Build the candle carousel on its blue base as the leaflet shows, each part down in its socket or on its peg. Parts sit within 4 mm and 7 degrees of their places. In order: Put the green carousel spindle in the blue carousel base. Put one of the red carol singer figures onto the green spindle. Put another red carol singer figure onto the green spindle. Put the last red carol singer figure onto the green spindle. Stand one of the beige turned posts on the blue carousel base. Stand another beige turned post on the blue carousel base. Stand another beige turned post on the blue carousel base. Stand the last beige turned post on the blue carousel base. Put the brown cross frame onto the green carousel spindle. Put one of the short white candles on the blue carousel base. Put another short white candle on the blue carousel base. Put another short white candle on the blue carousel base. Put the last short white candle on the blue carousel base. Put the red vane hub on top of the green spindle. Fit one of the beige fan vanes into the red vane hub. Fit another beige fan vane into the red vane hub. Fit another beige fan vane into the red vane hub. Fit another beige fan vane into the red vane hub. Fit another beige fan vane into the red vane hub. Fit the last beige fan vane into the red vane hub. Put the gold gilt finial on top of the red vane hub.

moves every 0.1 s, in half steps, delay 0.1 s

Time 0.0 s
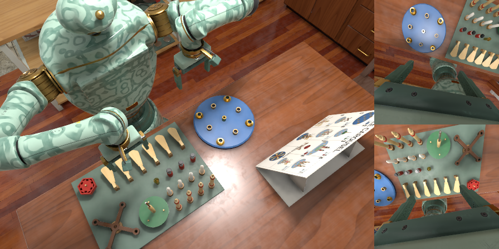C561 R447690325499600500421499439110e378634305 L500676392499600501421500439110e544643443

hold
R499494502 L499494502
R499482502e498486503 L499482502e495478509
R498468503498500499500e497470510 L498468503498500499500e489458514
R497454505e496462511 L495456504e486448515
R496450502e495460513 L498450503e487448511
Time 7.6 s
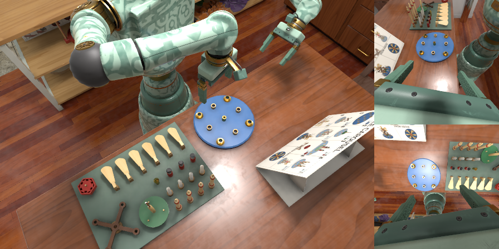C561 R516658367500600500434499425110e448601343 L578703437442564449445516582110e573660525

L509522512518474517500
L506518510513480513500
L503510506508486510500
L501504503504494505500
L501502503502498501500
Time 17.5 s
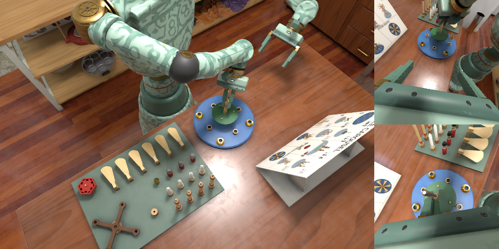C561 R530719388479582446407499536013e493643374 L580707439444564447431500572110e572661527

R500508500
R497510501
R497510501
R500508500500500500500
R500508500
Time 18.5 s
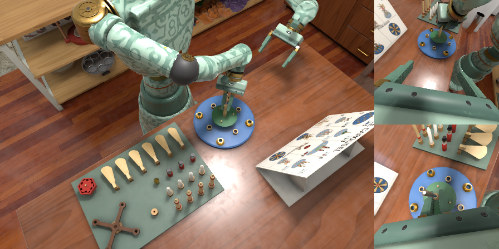C561 R530724388479582447407500536013e492646375 L580707439444564447431500572110e572661527

hold
hold
R498500499500500500517
hold
hold
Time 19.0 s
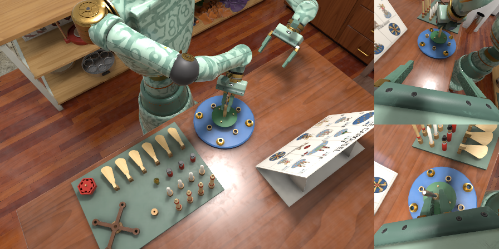C561 R530724388479582447407499536030e492646376 L580707439444564447431500572110e572661527

hold
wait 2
R501494505
R504488514
R507482520
R509474528
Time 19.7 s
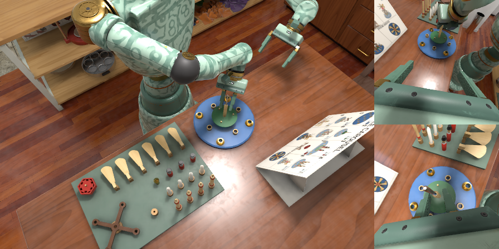C561 R531722391479582447407499536030e494645377 L580707439444564447431500572110e572661527

R515458541
R516440551
R510426543501502498500e513458517
R498420527504504498500e501452494
R477424491512510495500e479454448
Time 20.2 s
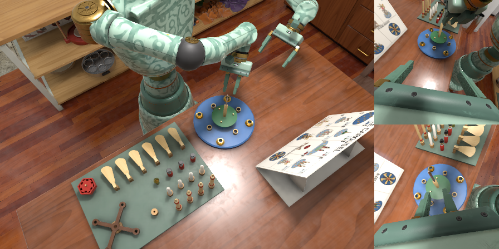C561 R533706401480583448407500537030e497635381 L580707439444563447431500572110e572661527

R458434457521518492500
R444450430529526487500
R437462414534530483500
R435474406535532481500
R437482402533534480510e356530389
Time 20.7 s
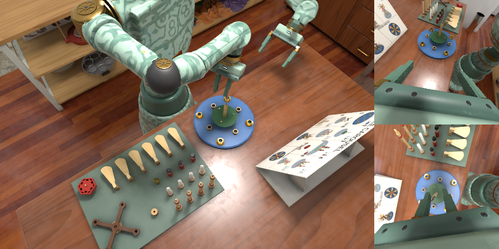C561 R519693383484596476417500556030e473631350 L580707439444563447431500572110e572661527

R438490401530534476500e348540412
R438502401529532475500e341544434
R441522403528532472500
R445544409525530473500
R452570420519526476500
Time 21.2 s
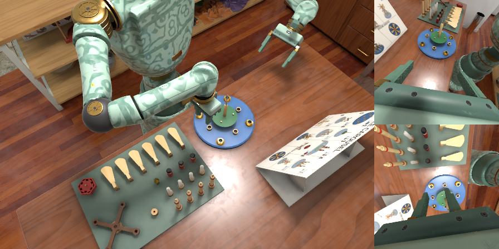C561 R504697357505600505438499578040e431643334 L580707439444564447431500572110e572661527

R462590435513518482500
R472606453505510491500
R479614469
R487608483
R492594490
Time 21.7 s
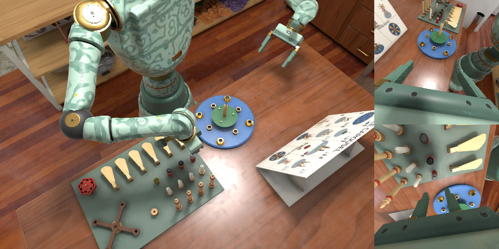C561 R497724346514598510445499584040e418656337 L580707439444564447431500572110e572661527

R498568496
R499544502
R501522503
hold
hold
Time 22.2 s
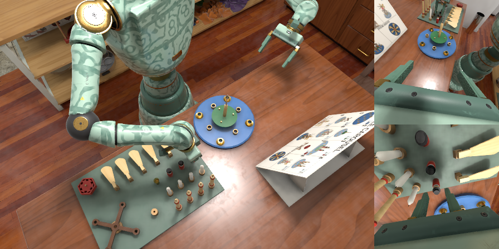C561 R497735345514598510445499584040e419660339 L580707439444564447431500572110e572661527

hold
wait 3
R499516502
R501532503
R501544503
R501546503501498498500
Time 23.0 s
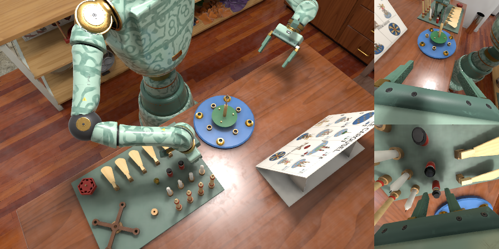C561 R497739345514598510445499583040e420662340 L580707439444564447431500572110e572661527

R499542502
R497534501
R498518499
hold
hold
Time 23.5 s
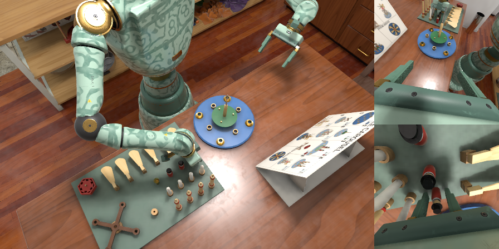C561 R497748345515598511444499583040e422667342 L580707439444564447431500572110e572661527

R500498500498500499460
hold
R499500502
hold
hold
hold
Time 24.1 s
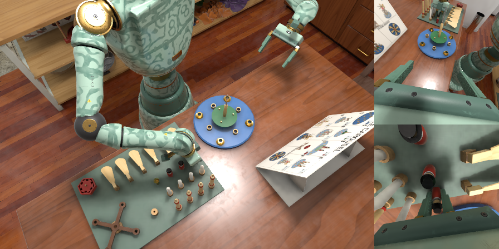C561 R497748345515598510444500583021e421667342 L580707439444564447431500572110e572661527

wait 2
R500488500
R501474503
R515462518
R530458539
R554456567
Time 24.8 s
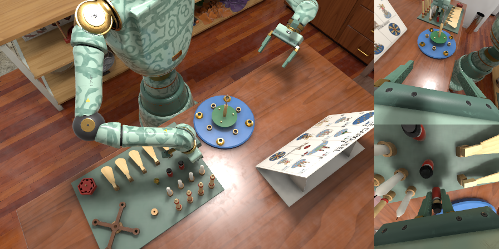C561 R500741350515598510444500583021e423664341 L580707439444564447431500572110e572661527

R572460587
R582462597
R582464602
R575470593
R562478576
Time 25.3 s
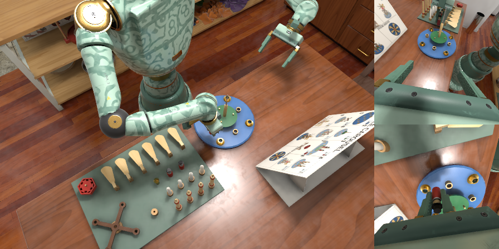C561 R519732372515598510444500583021e440666343 L580707439444564447431500572110e572661527

R544494556
R525508533
R510510515
hold
hold
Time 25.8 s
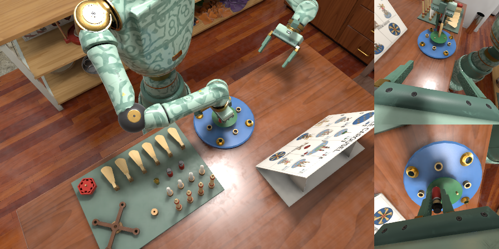C561 R527732382515598510444500583021e453668349 L580707439444564447431500572110e572661527

R500498500
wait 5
R500502500
R498506499501502503500
R497508501
R499508502
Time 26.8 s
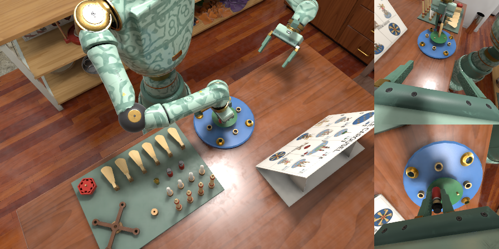C561 R527733382514599510445499583021e453668349 L580707439444564447431500572110e572661527

R500510500
R500510500
R500510500
R497508501
R497506501
